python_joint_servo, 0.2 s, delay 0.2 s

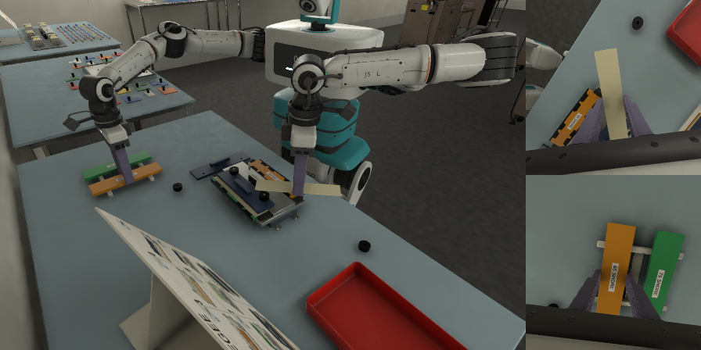R joints 103 24 -123 49 -62 78 30, 621 -271 879, 0 0 -100, -21 -98 0, 49. L joints 122 45 -114 109 111 -82 2, 426 201 965, -1 -1 -100, 83 56 -1, 39. Torso joints 315. Base. Camera 914 506 1404, -62 -52 -59, -65 76 0
right.servo_j([1.790, 0.414, -2.140, 0.849, -1.089, 1.362, 0.532])
right.gripper.move(0.049)
left.servo_j([2.122, 0.780, -1.988, 1.894, 1.943, -1.439, 0.028])
left.gripper.move(0.039)
torso.move(0.315)
base.move(0.000, 0.000, 0.000)

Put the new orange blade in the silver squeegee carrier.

right.servo_j([1.790, 0.413, -2.140, 0.848, -1.089, 1.363, 0.532])
right.gripper.move(0.041)
left.servo_j([2.064, 0.848, -2.129, 1.756, 1.862, -1.350, 0.401])
left.gripper.move(0.033)
